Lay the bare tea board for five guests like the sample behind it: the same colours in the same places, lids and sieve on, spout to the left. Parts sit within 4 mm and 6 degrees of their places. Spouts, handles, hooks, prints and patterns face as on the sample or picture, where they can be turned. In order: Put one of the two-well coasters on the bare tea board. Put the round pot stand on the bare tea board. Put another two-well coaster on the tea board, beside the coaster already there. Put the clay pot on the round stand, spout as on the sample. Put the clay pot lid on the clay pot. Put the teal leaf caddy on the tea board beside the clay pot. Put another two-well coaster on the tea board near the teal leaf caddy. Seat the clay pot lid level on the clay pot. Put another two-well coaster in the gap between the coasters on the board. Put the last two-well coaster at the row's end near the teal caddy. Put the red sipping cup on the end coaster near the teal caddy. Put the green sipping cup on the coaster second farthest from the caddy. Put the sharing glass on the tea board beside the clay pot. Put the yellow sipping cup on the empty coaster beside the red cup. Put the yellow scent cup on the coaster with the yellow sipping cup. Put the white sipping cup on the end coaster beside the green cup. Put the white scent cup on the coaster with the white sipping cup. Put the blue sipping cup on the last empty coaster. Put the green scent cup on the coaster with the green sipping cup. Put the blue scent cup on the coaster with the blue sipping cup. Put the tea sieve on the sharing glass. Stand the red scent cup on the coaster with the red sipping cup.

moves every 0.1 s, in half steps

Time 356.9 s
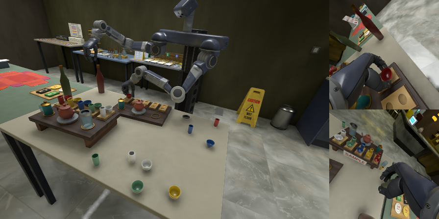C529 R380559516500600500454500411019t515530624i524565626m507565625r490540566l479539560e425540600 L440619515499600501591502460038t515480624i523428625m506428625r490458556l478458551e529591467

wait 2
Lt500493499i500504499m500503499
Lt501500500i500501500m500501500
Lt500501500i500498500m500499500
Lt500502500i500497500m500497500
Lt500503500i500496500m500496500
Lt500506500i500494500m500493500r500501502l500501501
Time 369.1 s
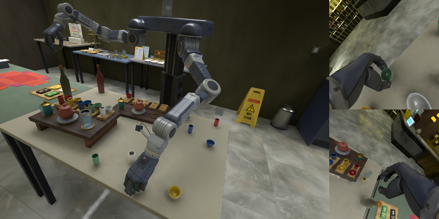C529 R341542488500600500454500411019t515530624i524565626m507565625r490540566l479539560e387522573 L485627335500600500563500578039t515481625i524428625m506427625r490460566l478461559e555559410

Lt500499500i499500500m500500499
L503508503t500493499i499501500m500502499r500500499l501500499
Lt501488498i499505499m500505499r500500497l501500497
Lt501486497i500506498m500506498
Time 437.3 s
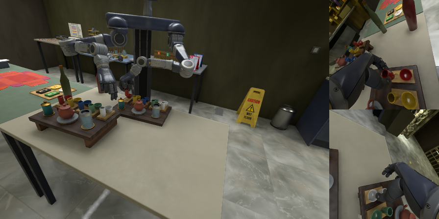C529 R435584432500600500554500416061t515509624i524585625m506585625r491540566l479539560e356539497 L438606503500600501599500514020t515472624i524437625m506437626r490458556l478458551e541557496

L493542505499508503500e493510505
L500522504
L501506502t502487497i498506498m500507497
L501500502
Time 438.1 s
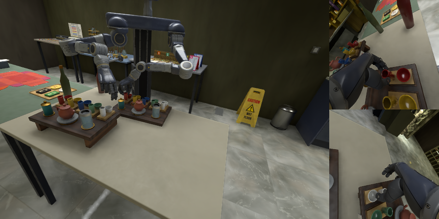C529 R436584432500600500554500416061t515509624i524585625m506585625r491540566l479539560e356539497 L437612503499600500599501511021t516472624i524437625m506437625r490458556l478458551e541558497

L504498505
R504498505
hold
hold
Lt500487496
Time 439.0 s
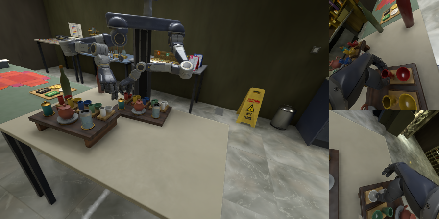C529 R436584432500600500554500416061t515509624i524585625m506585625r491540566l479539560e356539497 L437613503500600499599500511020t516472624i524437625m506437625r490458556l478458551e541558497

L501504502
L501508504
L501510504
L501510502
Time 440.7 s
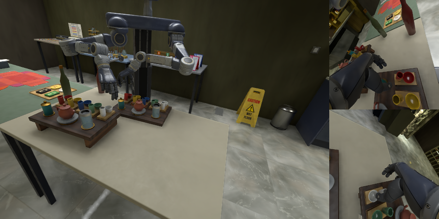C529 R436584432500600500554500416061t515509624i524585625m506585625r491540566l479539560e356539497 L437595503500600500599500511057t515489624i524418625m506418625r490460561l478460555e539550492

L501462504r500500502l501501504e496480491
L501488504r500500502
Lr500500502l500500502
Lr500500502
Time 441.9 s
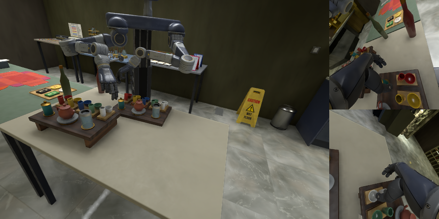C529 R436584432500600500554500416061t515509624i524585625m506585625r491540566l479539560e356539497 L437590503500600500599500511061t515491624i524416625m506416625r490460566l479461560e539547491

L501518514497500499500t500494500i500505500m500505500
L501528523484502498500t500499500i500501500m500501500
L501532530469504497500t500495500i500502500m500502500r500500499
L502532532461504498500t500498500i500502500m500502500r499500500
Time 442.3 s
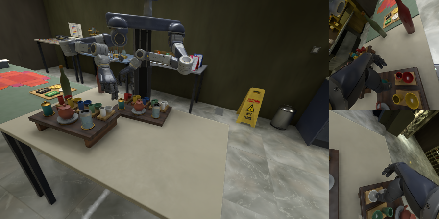C529 R436584432500600500554500416061t515509624i524585625m506585625r491540566l479539560e356539497 L437596507502599488600499510053t515487624i524419625m506419625r490460566l479461560e536550492

L501532530461504498500t500495500i500503500m500503500r500500499
L499530526461504498500t500501500i500501500m500501500r500500501
L500526522463504498500t499501500
L501520513473502498500
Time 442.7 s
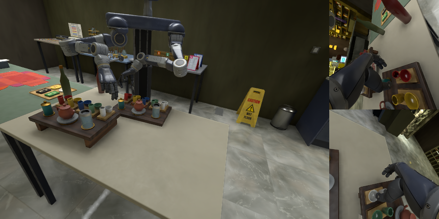C529 R436584432500600500554500416061t515509624i524585625m506585625r491540566l479539560e356539497 L437603511502592460600500507048t515485624i524422625m506421625r490460566l479461560e529555493

L500516506487502499500
L501508504
hold
hold
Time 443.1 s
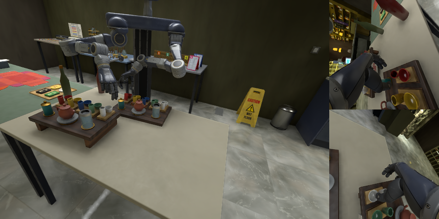C529 R436584432500600500554500416061t515509624i524585625m506585625r491540566l479539560e356539497 L437605512503589455600500506049t515485624i524422625m506421625r490460566l479461560e527556494

L500524496500504500500e509498501
L502548488500506500500e519502503
L504552488503506501500e521506505
L503544492503506501500
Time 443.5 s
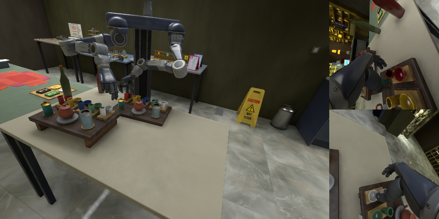C529 R436584432500600500554500416061t515509624i524585625m506585625r491540566l479539560e356539497 L437613509501590455600500502049t515485624i524422625m506421625r490460566l479461560e530557494

L502530495500506500500
L501518497500504500500
hold
hold
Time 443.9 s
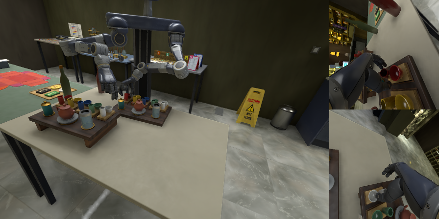C529 R436584432500600500554500416061t515509624i524585625m506585625r491540566l479539560e356539497 L437618508500590456600500499049t515485624i524422625m506421625r490460566l479461560e532558495

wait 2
Lt500496500i500504500m500504500
L501500502t500488500i500512500m500512500
Li500512500m500512500
Lt500490500i500512500m500512500
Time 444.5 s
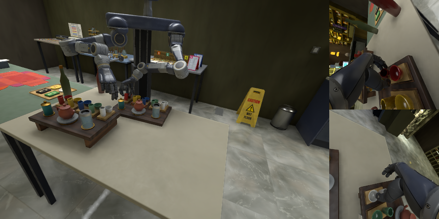C529 R436584432500600500554500416061t515509624i524585625m506585625r491540566l479539560e356539497 L437618508500590456600500499029t515476624i524432625m506432625r490460566l479461560e532558495

Lt500491500i500505500m500505500
Lt500502500i500505500
Lt501497499i499502499m500502499r500500499
Lt501491497i499504498m500505497r500500497l500500498
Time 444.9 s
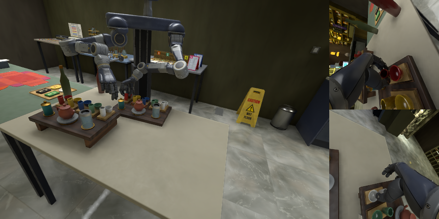C529 R436584432500600500554500416061t515509624i524585625m506585625r491540566l479539560e356539497 L437618508500590456600500499023t514474625i524437626m506436626r490460566l479461560e532558495

Lt502485496i499505498m500506497l501500497
Lr500500497
Li499507498m500507498r500500497l501499497
Lr500500497
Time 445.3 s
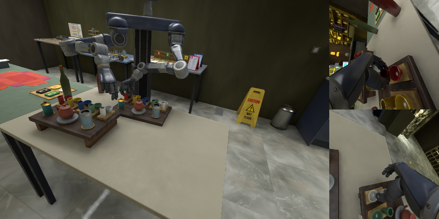C529 R436584432500600500554500416061t515509624i524585625m506585625r491540566l479539560e356539497 L437618508500590456600500499021t515472624i524436625m506436625r490460562l479461556e532558495

Lr500500497l500500498
L501492504500498500500r500500497l500500498
L501464504498492501500
L501438502498488501500r500499498l500499498
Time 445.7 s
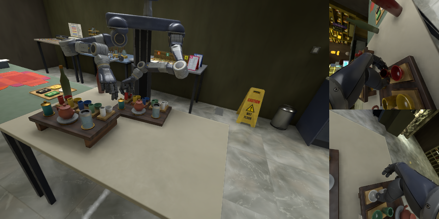C529 R436584432500600500554500416061t515509624i524585625m506585625r491540566l479539560e356539497 L437614508501590455600500502021t515472624i524437625m506437625r490460559l479460553e531558495

L501454497511492500500
L501482491523496499500e517474489
L502496488529498502500r500499499l500499499
L502498488531500503500
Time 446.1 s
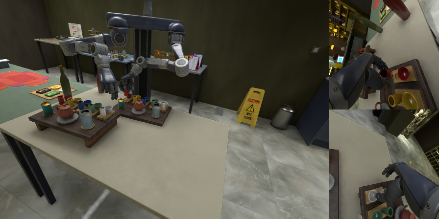C529 R436584432500600500554500416061t515509624i524585625m506585625r491540566l479539560e356538497 L437608507502595469600500506021t515472624i524437625m506437625r490459557l478459552e534553493

L502498488531500503500
L503496490530500501500r499499499
L503498490530500501500
L503498490531500503500
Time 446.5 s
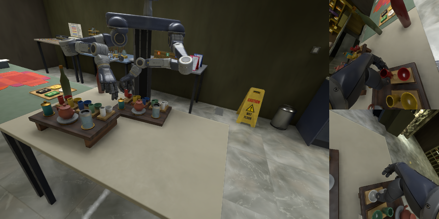C529 R436584432500600500554500416061t515509624i524585625m506585625r491540566l479539560e356539497 L437608505501600492600499506021t515472624i524437625m506437625r490458556l478459551e538549492

L503498490531500503500
L501502491529500502500e507490497
L500514496518500502500e502500499
L501526502e500512504
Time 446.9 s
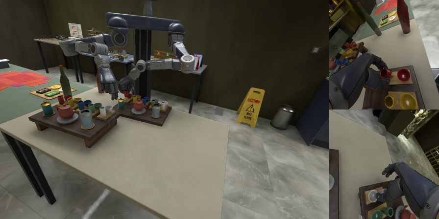C529 R436584432500600500554500416061t515509624i524585625m506585625r491540566l479539560e356539497 L437610503499599512600500506021t515472624i524437625m506437625r490458556l478459551e540548492

L501524504e500512504
L501516504
hold
hold
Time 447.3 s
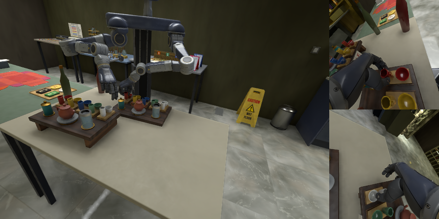C529 R436584432500600500554500416061t515509624i524585625m506585625r491540566l479539560e356539497 L437614504499599512600500506021t515472624i524437625m506437625r490458556l478459551e540550492

hold
L501500502496500500500
L501502502491500499500
L501504504
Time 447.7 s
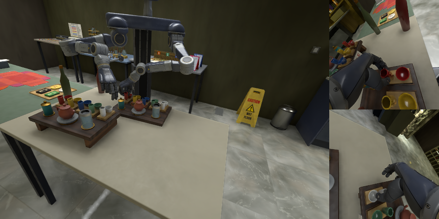C529 R436584432500600500554500416061t515509624i524585625m506585625r491540566l479539560e356539497 L437614503500600509600500506021t515472624i524437625m506437625r490458556l478459551e540549492

L501506504497500499500
L501508502
L501510502
L501510502
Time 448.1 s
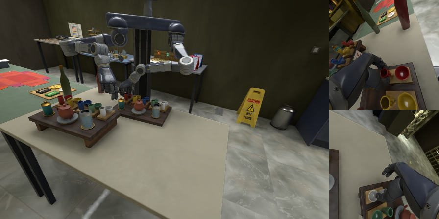C529 R436584432500600500554500416061t515509624i524585625m506585625r491540566l479539560e356539497 L437616503500600508600499506021t515472624i524437625m506437625r490458556l478459551e539550493

L501508504
L501504504
hold
hold
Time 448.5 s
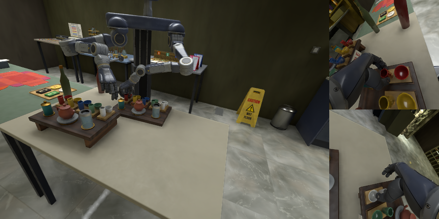C529 R436584432500600500554500416061t515509624i524585625m506585625r491540566l479539560e356539497 L437617503500600508600499506021t515472624i524437625m506437625r490458556l478459551e539551493

Lt500490498i499505499m500505498r500499499
Lt500497499i500502499m500502499r500499500
Lt500501500i500499500m500499500r500501500
Lt500502500i500498500m500498500r500501500
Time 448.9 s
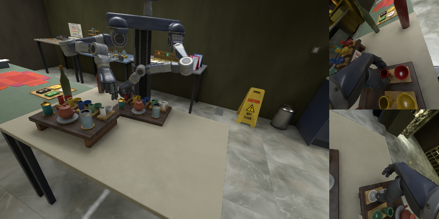C529 R436584432500600500554500416061t515509624i524585625m506585625r491540566l479539560e356539497 L437617503500600508600499506023t515474624i524436625m506436625r490458556l478459551e539551493

Lt500503500i500496500m500497500
Lt500504500i500496500m500496500
Lt500509500i500489500m500489500r500500503l500501501
Lt500507500m500490500r500501504l501502505
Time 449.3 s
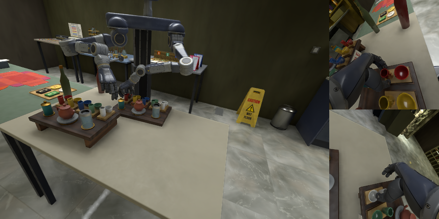C529 R436584432500600500554500416061t515509624i524585625m506585625r491540566l479539560e356539497 L437617503500600508600499506039t515480624i524427625m506427625r490459558l478459552e539551493

Lr500501507l500501504
hold
Lr500500504l500500502
L501496502
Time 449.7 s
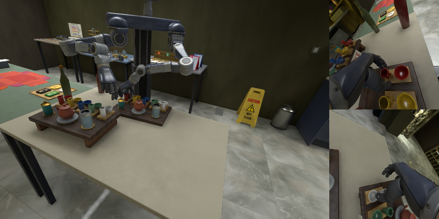C529 R436584432500600500554500416061t515509624i524585625m506585625r491540566l479539560e356539497 L437617503500600508600499506045t515483624i524423625m506423625r490460564l478460556e539551493

L501488502r500500502
L501464504l500500502
L501438504e504466488
L501422502496500501500e502454484
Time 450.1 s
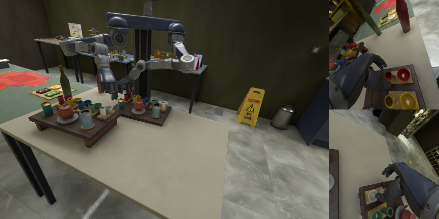C529 R436584432500600500554500416061t515509624i524585625m506585625r491540566l479539560e356539497 L437607503500600507600500506045t515483624i524423625m506423625r490460566l478460559e540547491

L499414503494500500500l501500501e502452484
L502420506491500499500e499456487
L502432506491500499500e500460489
L501452504494500500500
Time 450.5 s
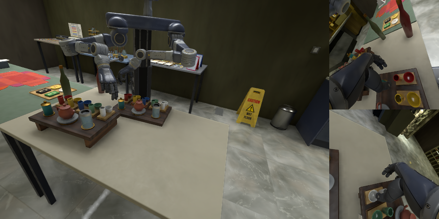C529 R436584432500600500554500416061t515509624i524585625m506585625r491540566l479539560e356539497 L437591503500600501600500506045t515483624i524423625m506423625r490460566l479460559e540537489

L500470504496500500500
L500486504
hold
hold
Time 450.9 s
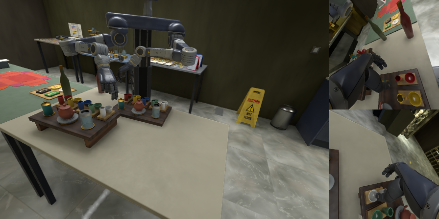C529 R436584432500600500554500416061t515509624i524585625m506585625r491540566l479539560e356539497 L437589504500600500600500506045t515483624i524423625m506423625r490460566l479460559e540535488

hold
hold
hold
hold
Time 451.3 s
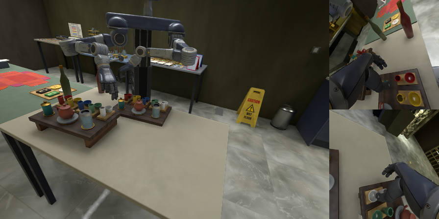C529 R436584432500600500554500416061t515509624i524585625m506585625r491540566l479539560e356539497 L437589504500600500600500506045t515483624i524423625m506423625r490460566l479460559e540535488

hold
hold
hold
hold
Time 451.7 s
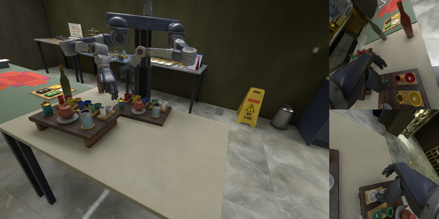C529 R436584432500600500554500416061t515509624i524585625m506585625r491540566l479539560e356539497 L437589504500600500600500506045t515483624i524423625m506423625r490460566l479460559e540535488

done
